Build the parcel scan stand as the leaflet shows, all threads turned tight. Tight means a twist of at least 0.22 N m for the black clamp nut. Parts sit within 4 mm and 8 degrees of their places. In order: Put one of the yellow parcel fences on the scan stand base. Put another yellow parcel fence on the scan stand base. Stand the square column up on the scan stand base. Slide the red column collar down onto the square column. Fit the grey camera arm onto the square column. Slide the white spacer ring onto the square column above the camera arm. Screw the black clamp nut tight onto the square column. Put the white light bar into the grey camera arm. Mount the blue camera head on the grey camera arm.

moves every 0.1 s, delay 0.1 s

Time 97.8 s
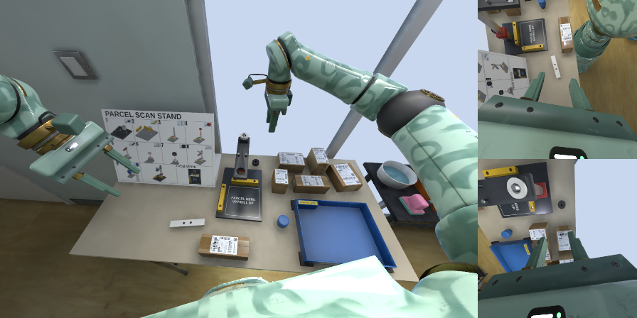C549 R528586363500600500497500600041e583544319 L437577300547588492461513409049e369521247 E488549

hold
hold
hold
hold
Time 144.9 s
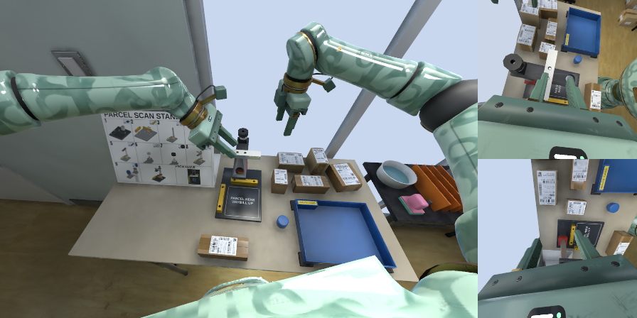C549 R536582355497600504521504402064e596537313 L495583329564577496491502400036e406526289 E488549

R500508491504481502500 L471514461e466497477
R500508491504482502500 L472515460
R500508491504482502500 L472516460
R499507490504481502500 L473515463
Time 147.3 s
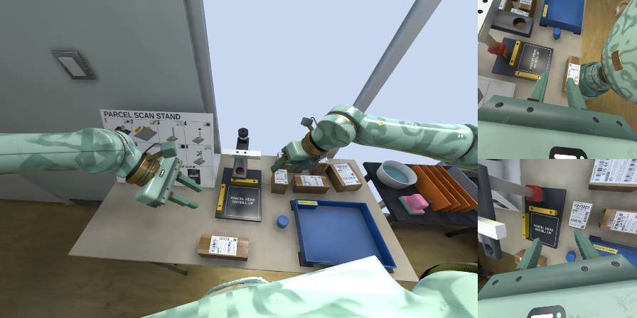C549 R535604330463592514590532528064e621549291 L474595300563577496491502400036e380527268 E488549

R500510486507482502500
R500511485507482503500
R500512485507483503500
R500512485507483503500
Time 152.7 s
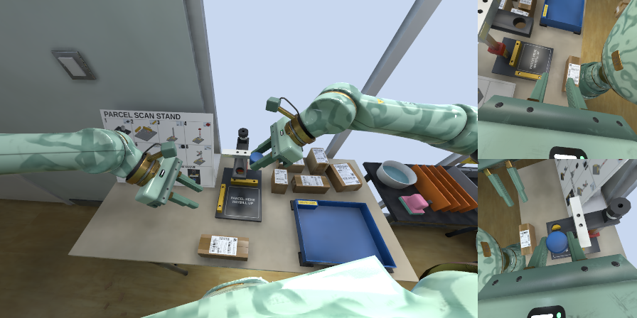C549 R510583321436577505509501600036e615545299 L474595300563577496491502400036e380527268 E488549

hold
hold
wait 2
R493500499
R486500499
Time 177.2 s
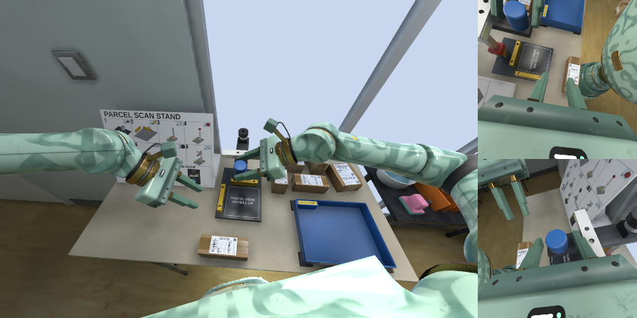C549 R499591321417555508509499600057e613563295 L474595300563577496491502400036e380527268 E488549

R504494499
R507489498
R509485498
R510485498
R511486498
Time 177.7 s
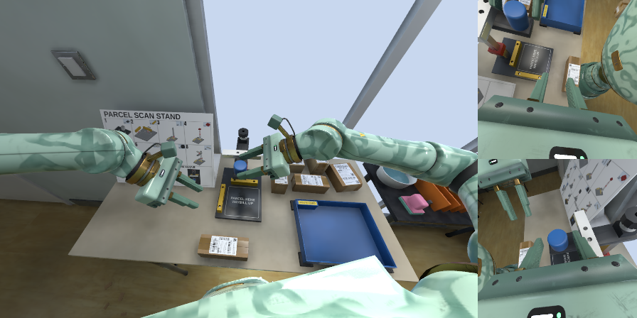C549 R502588320417555508509499600057e615561293 L474595300563577496491502400036e380527268 E488549

R513487497
R521487496
R530487496
R537486495
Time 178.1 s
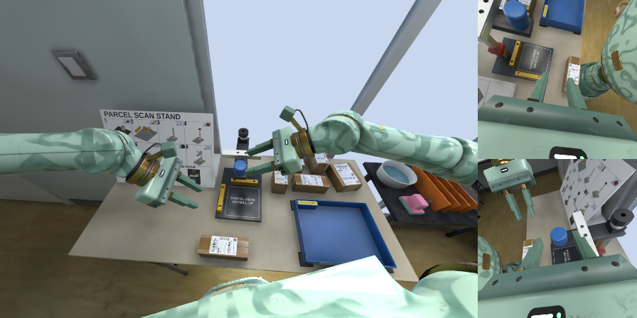C549 R508582319417556508509499600057e621556289 L474595300564577496491502400036e380527268 E488549

R538486494
R532488495
R522491496
R511496498499500501500
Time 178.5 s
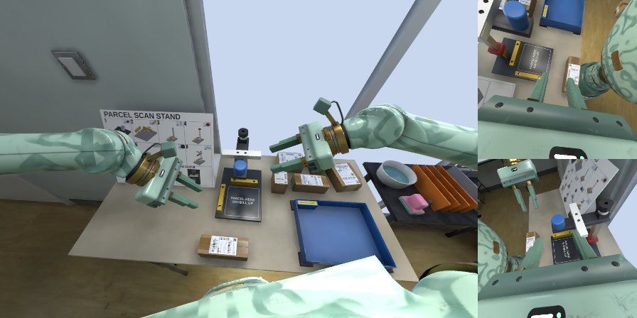C549 R521577318417556508509499600057e630546277 L474595300564577496491502400036e380527268 E488549

hold
R500500500500500500500
hold
hold
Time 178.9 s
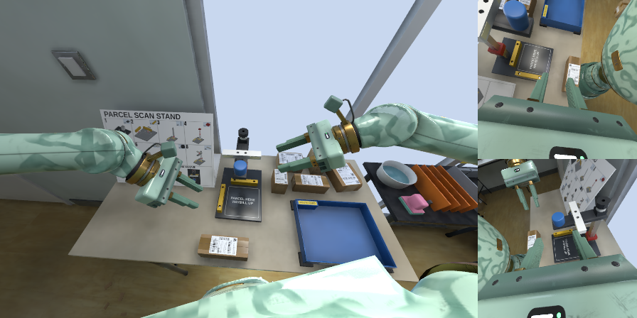C549 R525576317417555508509500600057e632544274 L474595300563577496491502400036e380527268 E488549

hold
hold
hold
hold
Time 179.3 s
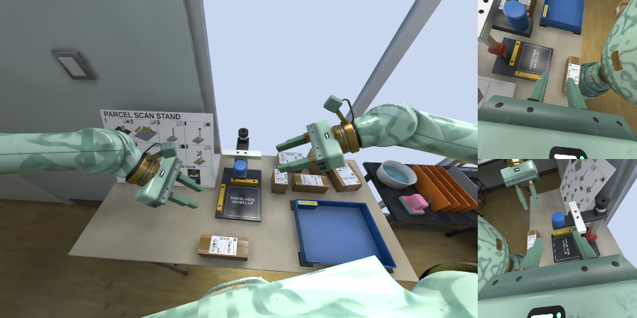C549 R525576317417555508509499600057e632544274 L474595300563577496491502400036e380527268 E488549

hold
hold
hold
hold
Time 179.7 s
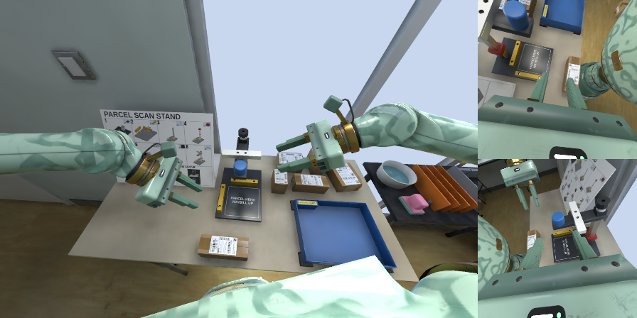C549 R525576317417555508509499600057e632544274 L474595300563577496491502400036e380527268 E488549

done
